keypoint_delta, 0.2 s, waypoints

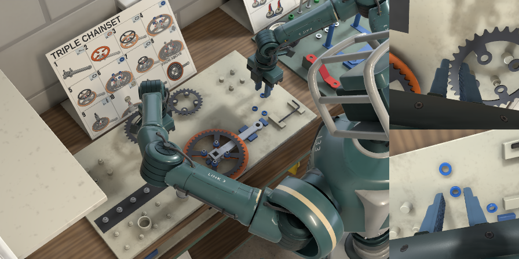R 163 1307 1089, 0 100 0, 64 0 -77, 30. L -156 1293 905, 0 100 -1, -64 0 77, 16. Base. Camera 1347, -3 81 58, 100 4 0

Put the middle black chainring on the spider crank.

L500496500510501488490501513 B500500500
